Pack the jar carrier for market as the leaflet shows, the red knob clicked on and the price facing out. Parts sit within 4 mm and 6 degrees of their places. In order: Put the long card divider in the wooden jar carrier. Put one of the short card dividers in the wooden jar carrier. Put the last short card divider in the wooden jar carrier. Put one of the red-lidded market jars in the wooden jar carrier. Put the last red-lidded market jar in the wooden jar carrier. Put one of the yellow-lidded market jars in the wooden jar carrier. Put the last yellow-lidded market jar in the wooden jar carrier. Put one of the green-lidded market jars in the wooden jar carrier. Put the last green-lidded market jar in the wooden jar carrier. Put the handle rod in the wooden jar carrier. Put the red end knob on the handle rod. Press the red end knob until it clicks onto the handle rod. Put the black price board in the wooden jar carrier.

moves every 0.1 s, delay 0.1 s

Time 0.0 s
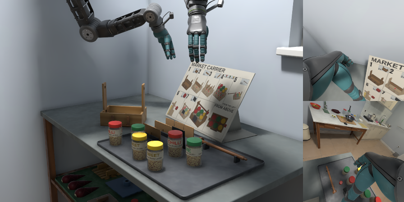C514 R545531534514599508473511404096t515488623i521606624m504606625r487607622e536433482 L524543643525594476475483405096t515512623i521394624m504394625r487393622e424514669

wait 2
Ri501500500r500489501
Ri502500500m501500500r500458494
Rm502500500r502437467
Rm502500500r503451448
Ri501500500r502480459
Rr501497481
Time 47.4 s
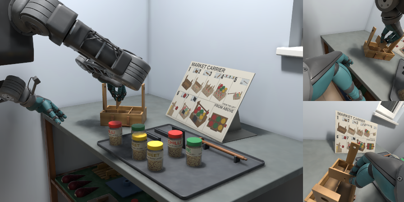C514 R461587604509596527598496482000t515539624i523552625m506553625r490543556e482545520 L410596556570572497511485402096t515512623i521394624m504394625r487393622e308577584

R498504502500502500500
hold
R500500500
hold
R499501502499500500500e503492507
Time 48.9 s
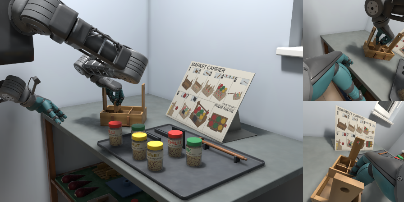C514 R460593607512597523597493476000t515539624i523552625m506553625r490543556e482540529 L410596556570572496510485402096t515512623i521394624m504394625r487393622e308577584

R499506499
R500506499501500500500
R500506500
R500506500
R500506500
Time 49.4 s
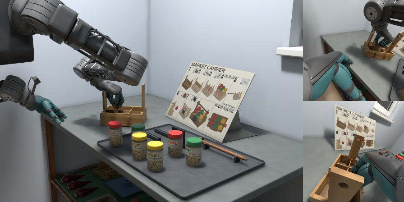C514 R460596606513596526597493476000t515539624i523552625m506553625r490543556e481542527 L410596556570572496510485402096t515512623i521394624m504394625r487393622e308577584

R500506500
R500506500t502511497i499494498m499497499
R500506500
R500505500
R500505500e501499501
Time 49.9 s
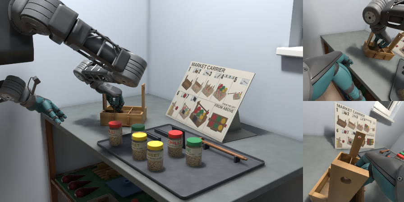C514 R460599606513596526597493476000t515539624i524552626m506554625r490543556e480543527 L410596556570572496510485402096t515512623i521394624m504394625r487393622e308577584

R500505500
R500506500
R500506500
R500506500
R500505500
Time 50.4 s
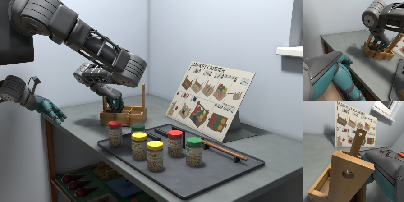C514 R460602606513596526597493476000t515539624i524552626m506554625r490543556e480543527 L410596556570572496510485402096t515512623i521394624m504394625r487393622e308577584

R500506500
R500506500
R500506500
R500505500
R500505500
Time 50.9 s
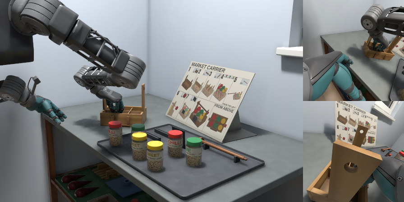C514 R460605606513596526597493476000t515539624i524552626m506554625r490543556e479544527 L410596556570572496510485402096t515512623i521394624m504394625r487393622e308577584

hold
hold
R500500500
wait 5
Rt502507498i499495498m500497499
Rt500502500i500499500m500499500
Rt500499500i500502500m500502500
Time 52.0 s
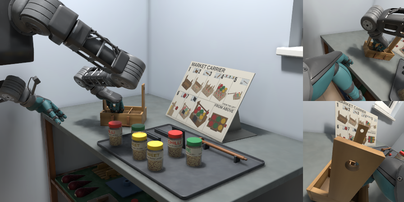C514 R460606606513596526597493476000t515539624i525552626m506554626r490543556e479545527 L410596556570572496510485402096t515512623i521394624m504394625r487393622e308577584

Rt500497500i500504500m500504500
Rt500494500i501508500m500507500r500500501
Rt500493500i499508500r500499505
Rt500496500i499505500m500503500r500497506
Rt500499500r500498507
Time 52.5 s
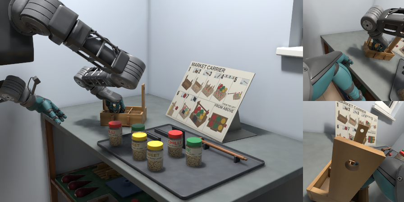C514 R460606606513596526597493476014t515532625i524561626m506561626r490542559e479545527 L410596556570572496510485402096t515512623i521394624m504394625r487393622e308577584

R500497500r500499505
R500488500
R502479497r500500502
R508476488501499500500
R516480476502498500500
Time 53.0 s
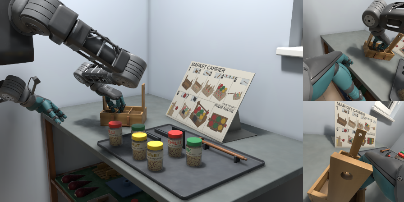C514 R460600606513596526597493476014t515532625i524562626m506561626r490540566e480544527 L410596556570572496510485402096t515512623i521394624m504394625r487393622e308577584

R523487464503496500500e524483456
R524494461503496501500e522482453
R516498474
hold
hold
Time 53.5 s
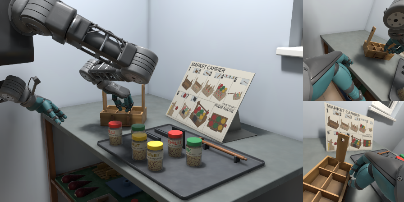C514 R470595591511595530598495481014t515532625i524562626m506561626r490540566e490537509 L411596556570572496510485402096t515512623i521394624m504394625r487393622e308578585

hold
hold
hold
R511498483501497500500t500493500i500507500m500508500
R523495465502495500500t500481500i500519500m500519500
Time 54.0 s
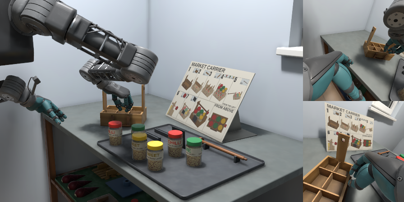C514 R469595592511595530598495481015t515532625i524562626m506562626r490540566e490537509 L410596556570572496510485402096t515512623i521394624m504394625r487393622e308578584

R533494450503495500500t500476500i500524500m500524500
R532494451504495501500e507464434
R530495454504495501500e501460435
R530495454503495501500e495458437
R530495452503495501500
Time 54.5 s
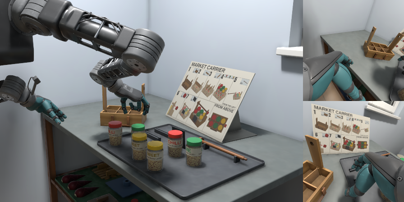C514 R484593569507593537599497490065t515507625i524587626m506587626r490540566e494522480 L410596556570572496510485402096t515512623i521394624m504394625r487393622e308577584

R531495453504495501500
R530495453504495501500
R530495453503495501500
R530495453503495501500
R531495453504495501500
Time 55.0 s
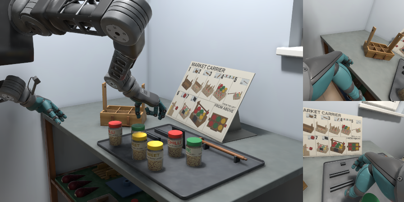C514 R499590545502591542600499499066t515507625i524587626m506587626r490540566e484500452 L410596556570572496510485402096t515512623i521394624m504394625r487393622e308578584

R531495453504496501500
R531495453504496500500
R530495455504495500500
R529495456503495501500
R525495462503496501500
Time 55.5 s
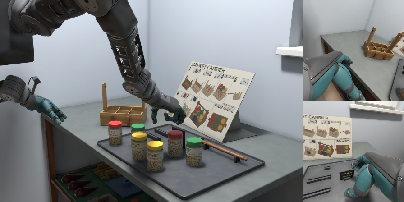C514 R515587522497588548600499507066t515507625i524587626m506587626r490540566e470483438 L410596556570572496510485402096t515512623i521394624m504394625r487393622e308578584

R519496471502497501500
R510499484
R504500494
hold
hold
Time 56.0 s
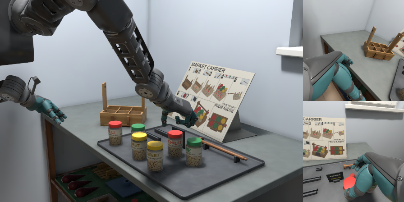C514 R521586512494587549599500511066t515507625i524587626m506587626r490540566e463480434 L410596556570572496510485402096t515512623i521394624m504394625r487393622e308578584

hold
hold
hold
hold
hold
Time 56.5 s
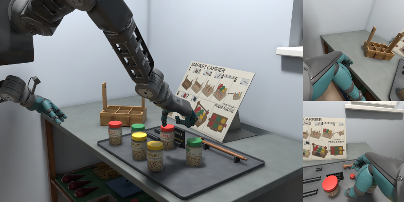C514 R521586512495587549599500511066t515507625i524587626m506587626r490540566e463480434 L410596556570572496510485402096t515512623i521394624m504394625r487393622e308578584

R498499506499505500500
R495499513497510500500
R492500519495514501500
R491500520494517501500
R490500520494518501500
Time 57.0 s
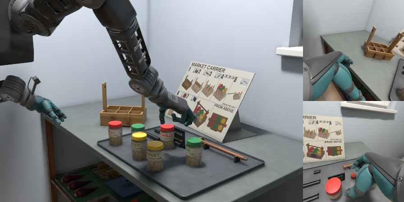C514 R519586517501589546600501496066t515507625i524587626m506587626r490540566e467479437 L410596556570572496510485402096t515512623i521394624m504394625r487393622e308578584

R490500520494517501500
R491500520494517501500
R491500520494517501500
R493499517495514501500
R495500513496511500500
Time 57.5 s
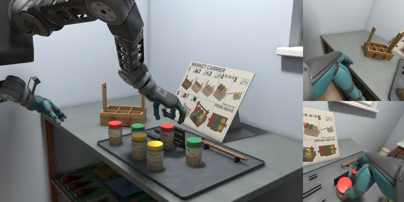C514 R515586527512593535594501466066t515507625i524587626m506587626r490540566e477488444 L410596556570572496510485402096t515512623i521394624m504394625r487393622e308578584

R497500507
R499500503
R500500500500500500500
hold
R500500500
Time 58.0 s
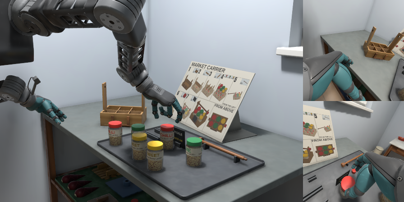C514 R514586529514594532591500459066t515507625i524587626m506587626r490540566e481493448 L410596556570572496510485402096t515512623i521394624m504394625r487393622e308578584

R500503501t500502500m500499500
R500508504498500500500t501507500i500498500m500496500r500500498
R500515505t500501500i500500499m500499500r500500499
R501520505t500505500i500497500m500497500r500500499
R501522502t500498500i500499500m500501500r500500501
R501520502
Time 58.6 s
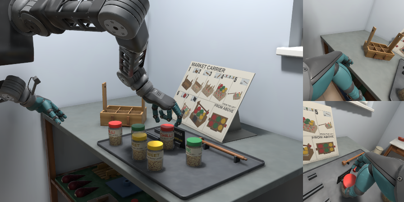C514 R514591531514594530591499459060t515510625i524586625m506585626r490540565e483497450 L410596556570572496510485402096t515512623i521394624m504394625r487393622e308578584

R500514501
hold
hold
R500500500
hold
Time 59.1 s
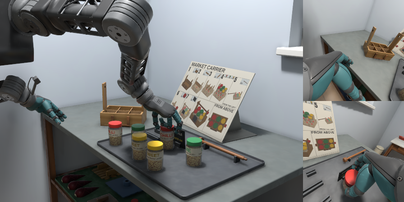C514 R514597531514594530591499459061t515509625i524585625m506585626r490540566e485501453 L410596556570572496510485402096t515512623i521394624m504394625r487393622e308578584

Rt500504500i500495500m500495500
hold
Ri500495500m500495500
Rt500504500i500495500m500495500
Ri500495500m500494500
Rt500504500i500495500m501494500
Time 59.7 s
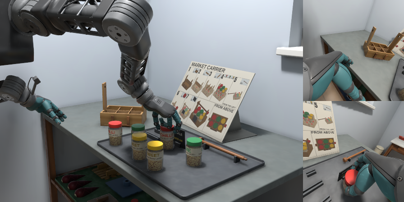C514 R514597531514594530591499459051t515513625i524578626m506579626r490540566e485501453 L410596556570572496510485402096t515512623i521394624m504394625r487393622e308578584

Rt500499500i500495500m501500500
R500500500t500503500i500498500m500498499
Rt501512498i499496499m500494498r500500498
Rt501520496i499493498m499490497r500500497
R500498500t501521496i499491498m500490497r500500497
R500489500t501521496i499489498m500488497r500500497
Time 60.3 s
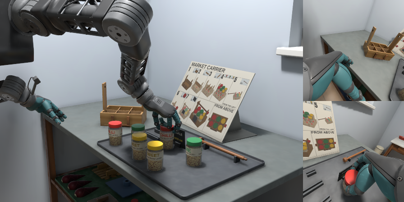C514 R514597531514594530591499459045t515516624i524575625m506576625r490540564e485501453 L410596556570572496510485402096t515512623i521394624m504394625r487393622e308578584

R500476500500499499500r500500497
R500460501500495499500r500500497
R498451505500490500500t502521496r500501497
R489459518500485500500
R480475532500482500500r500501498
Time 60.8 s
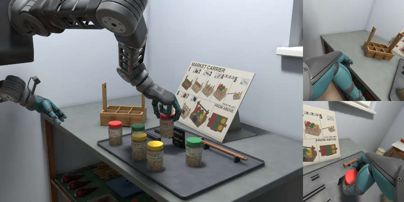C514 R514584532513594531594499465044t515516624i524574625m506576625r490541559e481493448 L410596556570572496510485402096t515512623i521394624m504394625r487393622e308578584

R472490544500480501500
R471496547500479501500r500501498
R470499547500479500500
R470499547501480500500
R470500548501480500500
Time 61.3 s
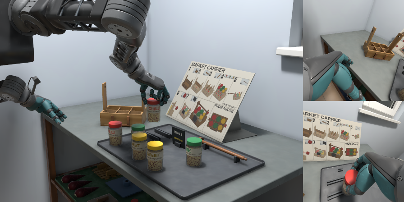C514 R501577552501595532600499499044t515516624i524574625m506576625r490542556e485498452 L410596556570572496510485402096t515512623i521394624m504394625r487393622e308578584

R470500548501479500500
R471499548500479500500e514524531
R470499548500480501500
R471499548501480500500
R470500547501480501500
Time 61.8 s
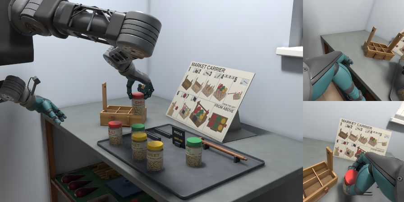C514 R485577576490595531594499533044t515516624i524574625m506576625r490542556e492511467 L410596556570572496510485402096t515512623i521394624m504394625r487393622e308578584

R470499548501480500500
R470499548500480500500
R470499548500479500500e504515545
R470499548500479501500e503511545
R470499548501480501500e500510547
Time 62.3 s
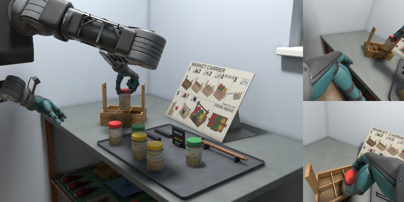C514 R469577600479594525577500564044t515516624i524574625m506576625r490542556e495522487 L410596556570572496511485402096t515512623i521394624m504394625r487393622e308578584

R471501546501481501500e498510544
R478505536501484500500e497507535
R486509524501488500500
R494508510500494500500
R498503503
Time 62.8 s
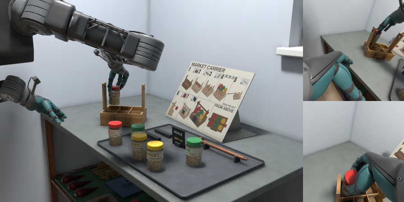C514 R457579620472594518554500584044t515516624i524574625m506576625r490542556e495526506 L410596556570572496510485402096t515512623i521394624m504394625r487393622e308577584

hold
hold
hold
hold
R499500500500500499500
R498500500500500498500
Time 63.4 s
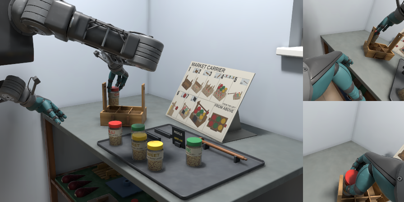C514 R456580621471594518553500585044t515516624i524574625m506576625r490542556e494527507 L410596556570572496510485402096t515512623i521394624m504394625r487393622e308577584

R496501500500500498500
R497501500499500498500
R498503500
R500504501
R500505500
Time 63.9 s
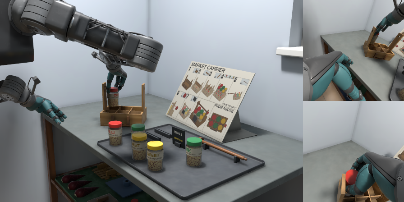C514 R455581621474595517553499585044t515516624i524574625m506576625r490542556e494528509 L410596556570572496510485402096t515512623i521394624m504394625r487393622e308577584

R500505500
R500505500
R500505500
R501505500
R501505500
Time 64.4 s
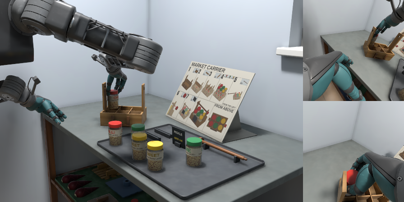C514 R455584621474595517553499585044t515516624i524574625m506576625r490542556e493529509 L410596556570572496510485402096t515512623i521394624m504394625r487393622e308577584

R501505500
R500505500
R500505500
R500505500
R500505501
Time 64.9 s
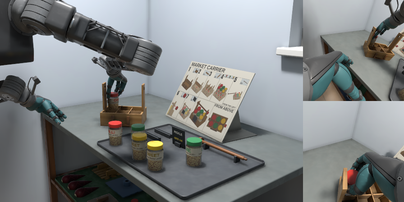C514 R455587621474595517553499585044t515516624i524574625m506576625r490542556e493530508 L410596556570572496510485402096t515512623i521394624m504394625r487393622e308577584

R500505500
R500505500
R501505500
R501505500
R500505500
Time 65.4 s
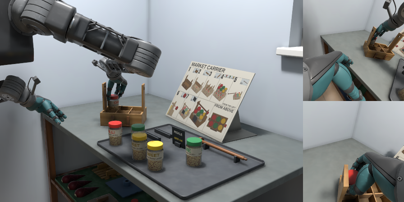C514 R455590621474595517553499585044t515516624i524574625m506576625r490542556e492531509 L410596556570572496510485402096t515512623i521394624m504394625r487393622e308577584

R500505500
R500505501
R500505501
R500505500
R500505500
